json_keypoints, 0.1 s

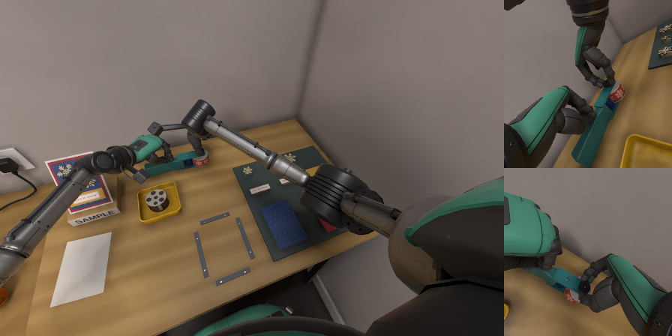R 627 -67 64, 1 0 -100, 100 -7 1, 22, tips 15 27 124, 25 62 126, 8 67 126, -10 43 56, -22 42 51. L 628 35 52, 27 -27 -92, -64 67 -38, 0, tips 16 -49 121, 24 -53 126, 6 -51 123, -10 -43 56, -22 -41 51. Base. Camera 104 -30 559, 59 -26 -76, -37 -93 3
{"right": {"points": [626.1, -67.5, 184.2, 606.0, -65.7, 64.1, 647.8, -68.5, 64.4], "thumb": [14.9, 27.3, 124.0], "index": [24.7, 61.8, 125.6], "middle": [8.0, 66.5, 125.9], "ring": [-10.1, 43.1, 56.1], "little": [-22.0, 42.0, 51.0]}, "left": {"points": [595.6, 67.0, 163.3, 621.4, 41.2, 48.6, 634.2, 27.9, 56.2], "thumb": [16.1, -49.4, 121.1], "index": [24.0, -53.1, 126.4], "middle": [6.4, -50.6, 123.4], "ring": [-10.4, -42.7, 55.9], "little": [-22.0, -41.3, 50.7]}, "base": [0.0, 0.0, 0.000]}

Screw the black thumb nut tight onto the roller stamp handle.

{"right": {"points": [629.8, -67.2, 181.9, 598.6, -65.5, 61.8, 661.5, -69.2, 62.0], "thumb": [14.9, 15.3, 124.0], "index": [25.7, 79.8, 124.6], "middle": [7.0, 78.5, 124.8], "ring": [-10.1, 40.1, 60.1], "little": [-22.0, 41.0, 53.0]}, "left": {"points": [596.5, 67.0, 146.5, 618.3, 43.8, 30.3, 631.6, 30.0, 37.3], "thumb": [16.6, -56.9, 118.1], "index": [21.0, -42.1, 122.3], "middle": [5.6, -42.4, 120.8], "ring": [-10.6, -42.9, 55.7], "little": [-21.6, -41.7, 51.2]}, "base": [0.0, 0.0, 0.001]}
